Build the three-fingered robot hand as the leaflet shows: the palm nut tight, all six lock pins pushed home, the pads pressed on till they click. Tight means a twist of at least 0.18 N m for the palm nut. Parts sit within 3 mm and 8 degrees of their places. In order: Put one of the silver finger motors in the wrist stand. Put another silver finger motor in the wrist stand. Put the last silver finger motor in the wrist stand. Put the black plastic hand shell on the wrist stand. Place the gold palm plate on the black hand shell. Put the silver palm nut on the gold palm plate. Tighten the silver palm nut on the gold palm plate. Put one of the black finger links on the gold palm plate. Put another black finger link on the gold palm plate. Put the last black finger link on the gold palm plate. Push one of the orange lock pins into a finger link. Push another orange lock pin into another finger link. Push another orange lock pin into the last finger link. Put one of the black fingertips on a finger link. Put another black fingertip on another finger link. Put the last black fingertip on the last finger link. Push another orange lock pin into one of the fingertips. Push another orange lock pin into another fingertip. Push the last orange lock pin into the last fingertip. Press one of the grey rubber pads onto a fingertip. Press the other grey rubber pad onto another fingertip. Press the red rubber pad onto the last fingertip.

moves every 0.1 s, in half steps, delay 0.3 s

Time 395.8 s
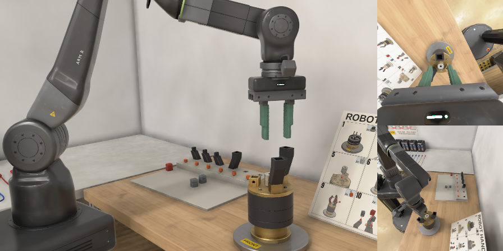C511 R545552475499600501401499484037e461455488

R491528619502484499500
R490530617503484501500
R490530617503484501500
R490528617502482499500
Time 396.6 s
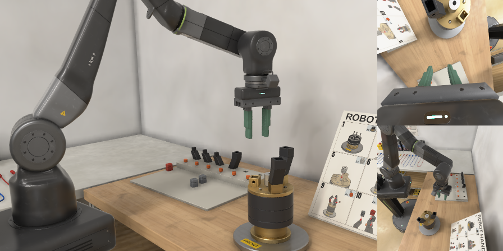C511 R542564526499600501407499462037e464460510

R489528615502482499500
R489528615503484501500
R492528616503484501500
R492530616502484499500
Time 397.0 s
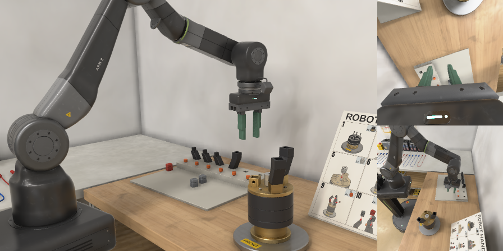C511 R540570552498600502413499450037e467466523

R492530616502486499500
R491530610503486501500
R492532603503488501500
R493532582502492499500
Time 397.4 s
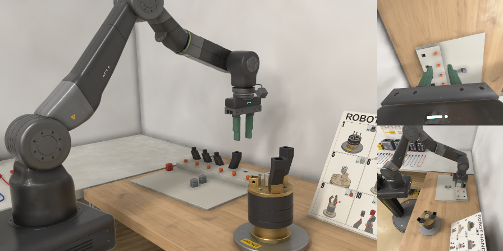C511 R539577578497600502420499440037e469476537

R494532559502494499500
R496526531
R499520512
R499510503
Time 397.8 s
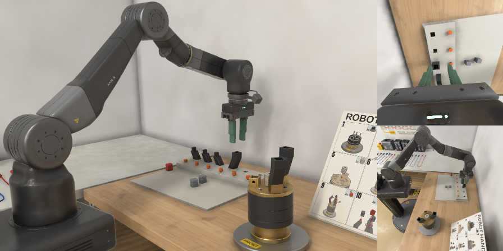C511 R537583597497600502425499434037e470485547

hold
hold
hold
hold
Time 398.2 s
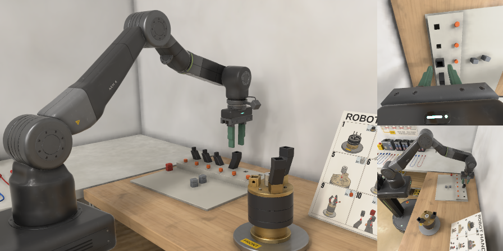C511 R537588601497600503426500433037e471489550

hold
R501498497
hold
hold
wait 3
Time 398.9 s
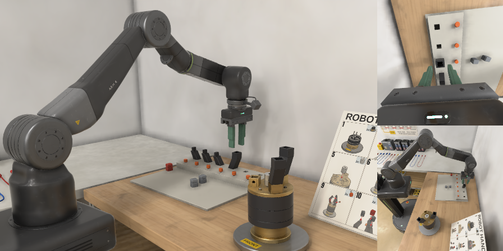C511 R537588601497600503426500433037e471489550

hold
R498510496
R498520496502498499500
R498532496
R499536498
R497532499
R497520499500500500500
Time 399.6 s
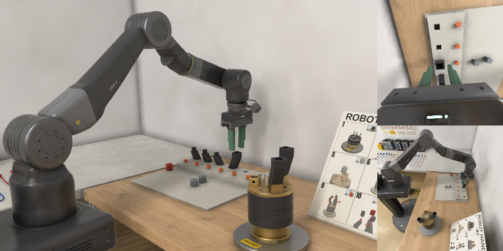C511 R537593601497600504426500432037e472490551

hold
R499502498
hold
hold
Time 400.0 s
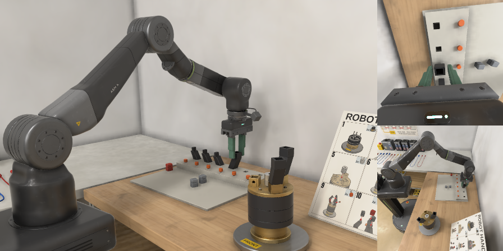C511 R537598601497600503426500432037e473493552

R499498498500500500463
hold
hold
hold
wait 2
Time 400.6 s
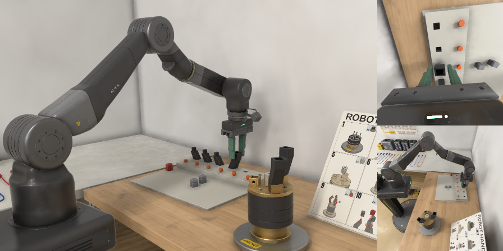C511 R537598601497600503426500432037e473493552

R497496499
R497488499
R499476498
R499464498
R500456496500502500500
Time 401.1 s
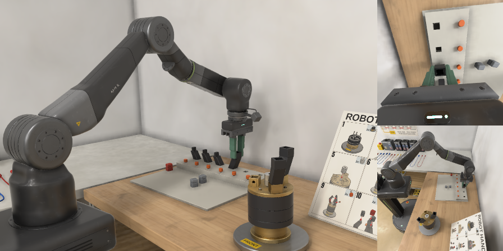C511 R537598601497600503426500432025e473493552

R500452482500508500500
R498452465500516500500
R497452437498534501500
R494456413498550501500
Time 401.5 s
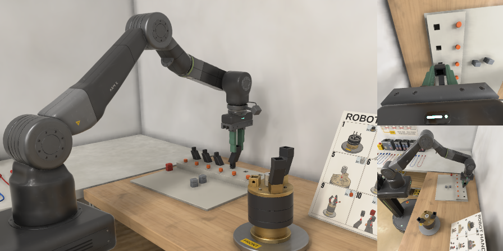C511 R537591600497600503426500433025e472490550

R492462401498562501500
R492466396496566502500
R494470400496568502500
R494472404496568502500
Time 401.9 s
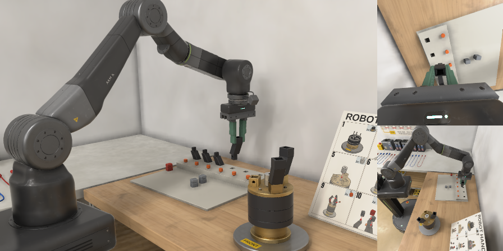C511 R537580585498600504409500458025e468476538

R493474407496568502500
R492474410498568501500
R492474410498570501500
R493474412498570501500
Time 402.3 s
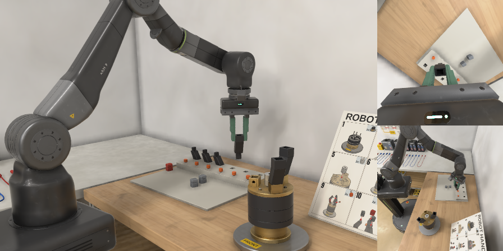C511 R536574564498600503400498509025e465466526

R492474414498568501500
R492474414496568502500
R493474412496568502500
R492476410498568501500
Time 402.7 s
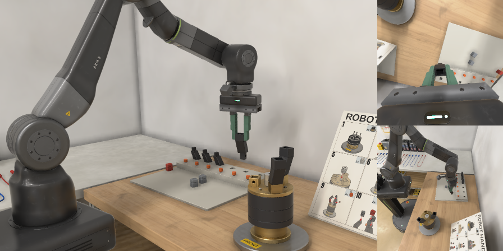C511 R535569544499600503419498558025e461460515

R491474408498568501500
R493472407497568499500
R493472403497568499500
R491472399498568501500
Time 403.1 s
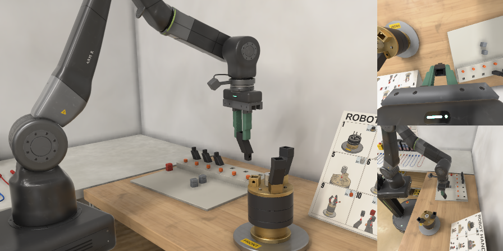C511 R534564525499600502458498591025e457455505

R491474399498564501500
R491478403498558501500
R491488421497544499500
R492498441497528499500
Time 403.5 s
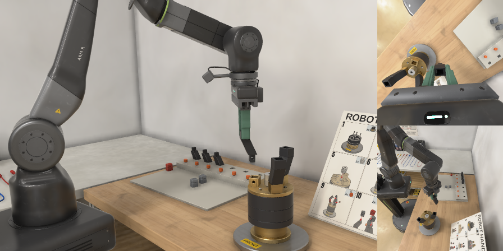C511 R532558503500600501509499600025e452452496

R495506464498514501500
R498510483500504500500
R497508495
hold
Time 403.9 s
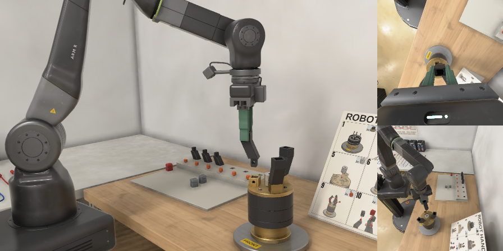C511 R531556487500600500537500593025e452451491

hold
hold
hold
hold
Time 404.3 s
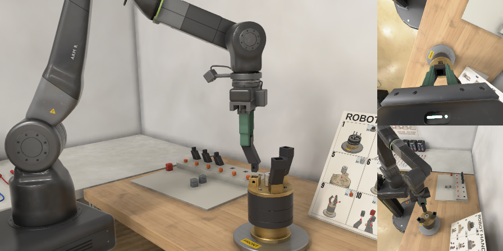C511 R531558486500600500538500593025e452451491

R497498504
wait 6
R496508500
R496514500
R496516502502502499500
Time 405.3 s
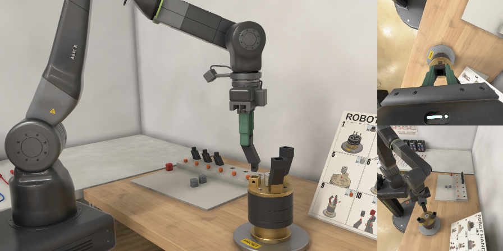C511 R531558486500600500538500593025e452451491

R498514501
R497512499
R498510501
hold
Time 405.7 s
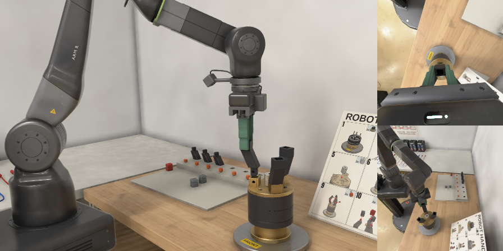C511 R531561486500600501539499592025e453452491

hold
hold
R496506500
R496516500
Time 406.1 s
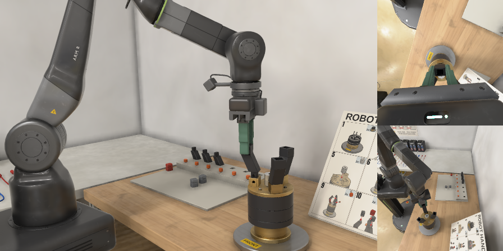C511 R531563486500600501539499592025e454452491

R497518499
R498514501
hold
R496502502
hold
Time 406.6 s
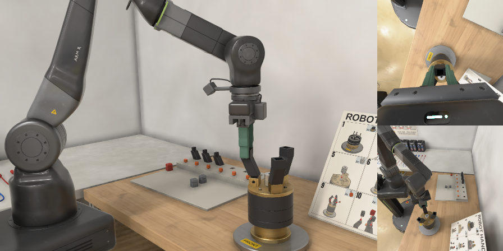C511 R531566486500600501538499592025e456453491

hold
R498502501500500500512
hold
hold
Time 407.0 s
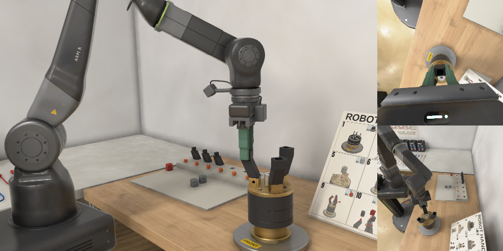C511 R531566486501600501539499592025e456453492

hold
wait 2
R496490500
R496478500
R497460499
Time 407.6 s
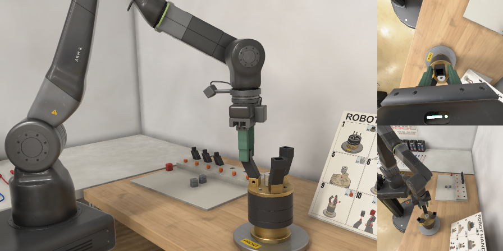C511 R531567486500600501539499592037e456453492

R498444501
R498442505
R499456512501500502500
R500478527506502504500
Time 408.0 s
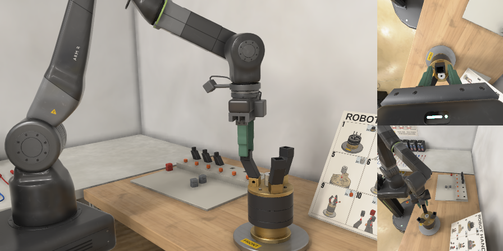C511 R531561486500600501539499592037e452451491

R505500549512508505500
R508522572519516511500
R508542595528522515500
R510554607535526520500
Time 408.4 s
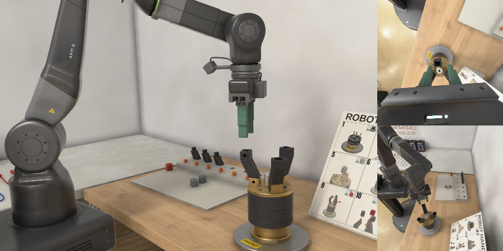C511 R531553490499600504540497592037e451451492

R511556613539530523500
R512556615540532526500
R511556613542534530500
R513556613543536532500
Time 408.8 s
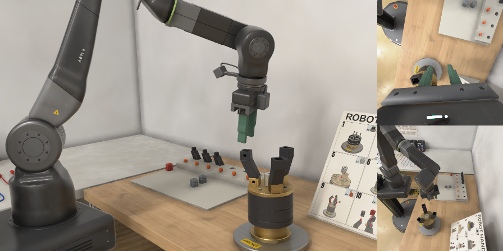C511 R534563511489596526556485581037e464457496

R513554613541536533500
R514554610540534534500
R514554610538534535500
R514554607535532534500
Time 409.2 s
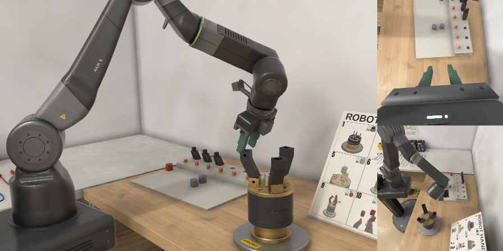C511 R537575536479580557579479558037e480469501

R514554603532528531500
R514552589525524528500
R510550569520520521500
R505542545514512513500
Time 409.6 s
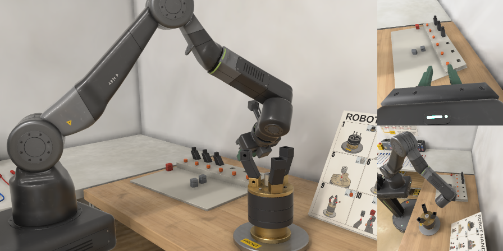C511 R540587560478556580594490533037e494485507

R502532521
R501518506
R498508501500502500500
hold
